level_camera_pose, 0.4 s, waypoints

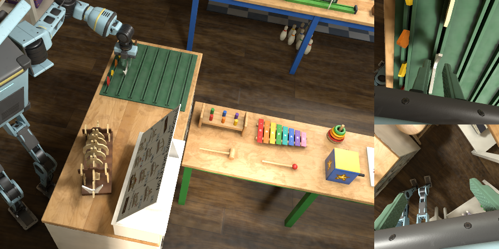R -614 1194 479, 0 100 0, -64 0 -77, 110. L -182 1494 1451, -1 100 0, 98 1 -18, 22. Base. Camera 1567, 8 81 58, 100 -9 0
R346798370500600500436500423110 L454874613499600500598501482022 B500500500

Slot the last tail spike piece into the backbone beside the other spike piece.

L454883613499600500598501482022
